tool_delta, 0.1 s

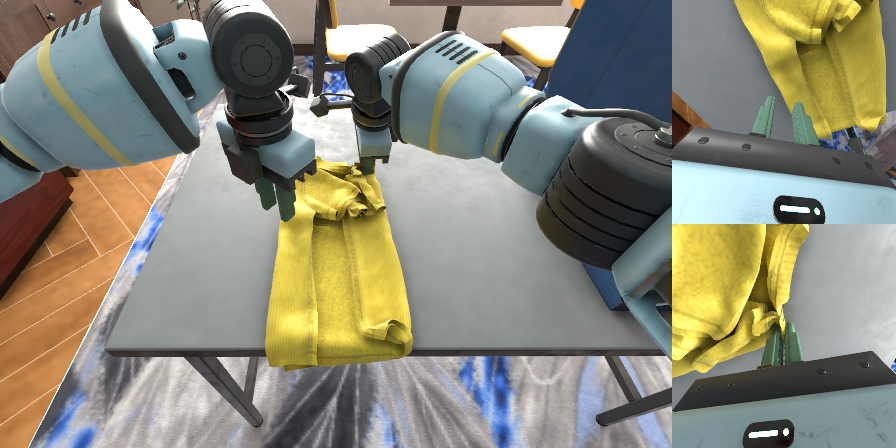R 58 396 496, 0 97 23, -7 -23 97, 5. L -80 323 317, 0 100 1, 79 1 -61, 25. Base. Head 0 49. Camera 423, 0 75 66, 100 0 0

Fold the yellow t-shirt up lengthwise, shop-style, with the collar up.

R500500500500500500498 L480521504499499483500 B500500500
